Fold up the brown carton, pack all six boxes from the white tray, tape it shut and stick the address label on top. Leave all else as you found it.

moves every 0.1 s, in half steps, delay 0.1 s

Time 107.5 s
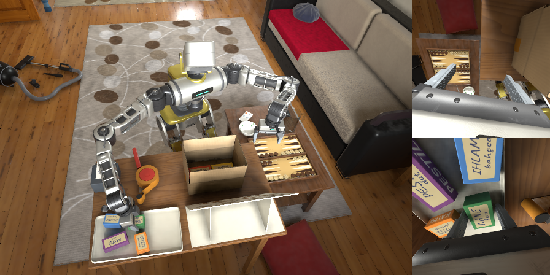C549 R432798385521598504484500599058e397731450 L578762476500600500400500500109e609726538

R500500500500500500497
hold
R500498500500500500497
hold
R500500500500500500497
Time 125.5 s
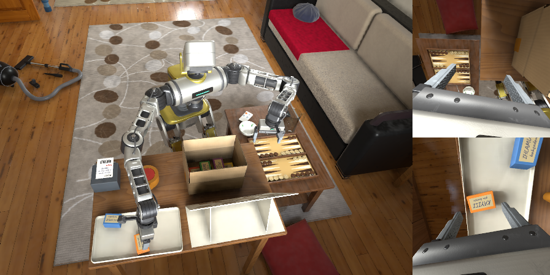C549 R443790364480598494467500594089e430726435 L578762476500600500400500500109e609726538

R502562500
R500544500
R498528500498500500495
R500514500
R500506500500500500495
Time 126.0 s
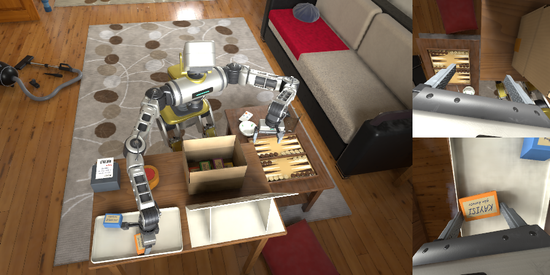C549 R443798364481598493467500594084e430731434 L578762476500600500400500500109e609726538

hold
R500500500500500500495
hold
R498498500500500500495
hold
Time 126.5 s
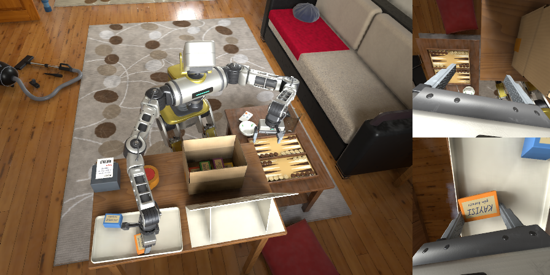C549 R443799364481598493467500594075e431731434 L579762476500600500400500500109e609726539

R500492502
R501456504
R506416513
R521410541502504498500
R535424573506508499500
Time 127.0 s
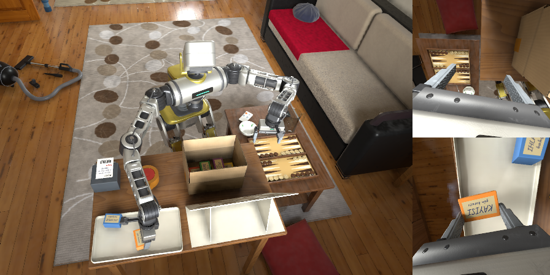C549 R446783370481598494469500595075e424724436 L579762476500600500400500500109e609726538

R543434588506508497500e447460521
R550434595505506495500e453462522
R552434595503506494500
R554432594501506494500
R556434594501504496500
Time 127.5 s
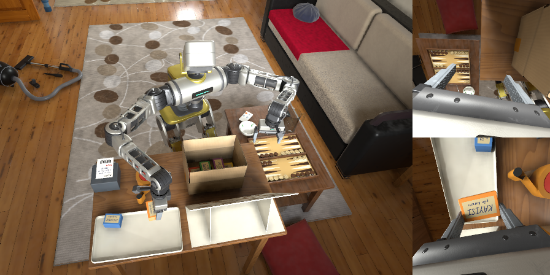C549 R460765395485599496474500597075e412715442 L578762476500600500400500500109e609726538

R556436596499504496500
R556440596499504496500
R558442598499504496500e507470505
R560448600e520466501
R562454601500504500500e533464496
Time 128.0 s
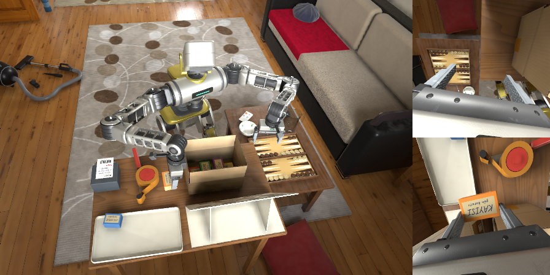C549 R473751418488599494476503597075e412708444 L579762476500600500400500500109e609726538

R566462601499504504500e547460494
R569470604501504506500e564458492
R570480596503506508500e576460492
R568490583505506509500e581458496
R549498559503504506500e560462504
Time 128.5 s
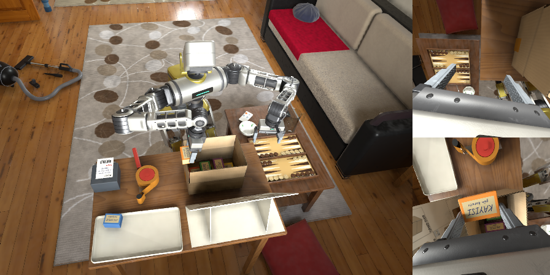C549 R490744444481598495481501598075e429697442 L579762476500600500400500500109e609726538

R526500532501502504500e533472508
R511500511e513486506
hold
hold
hold
R500548500
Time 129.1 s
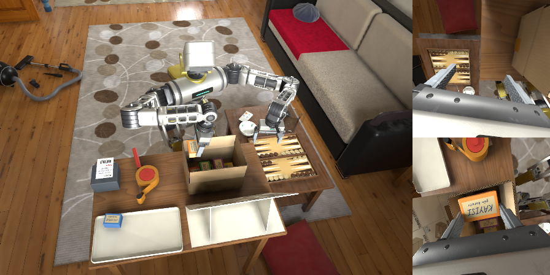C549 R494744448479598496482501598075e434693443 L579762476500600500400500500109e609726538

R500596500
R500616498
R500612500e509542481
R500612500e510540483
R500608500
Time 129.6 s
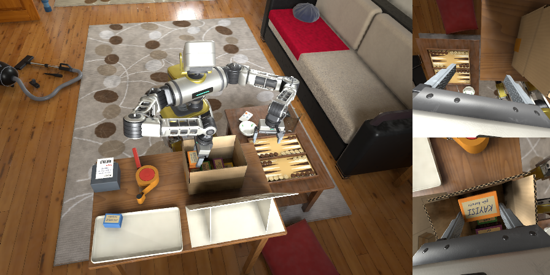C549 R494773448479598496482500598075e436704438 L579762476500600500400500500109e609726538

R500590500
R500568502
R500540500
R500518500
hold
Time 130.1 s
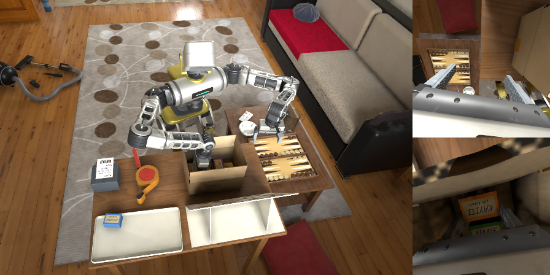C549 R494788447479598496482501598075e439712435 L579762476500600500400500500109e609726538

hold
hold
R498500500500500500514
R500500500500500500510
R500500500
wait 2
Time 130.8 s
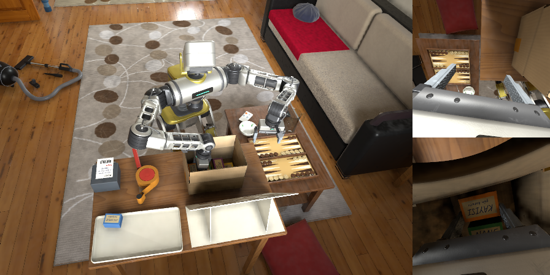C549 R494789448479598496482500598075e438712435 L579762476500600500400500500109e609727538

hold
hold
hold
R500470500
R500414500
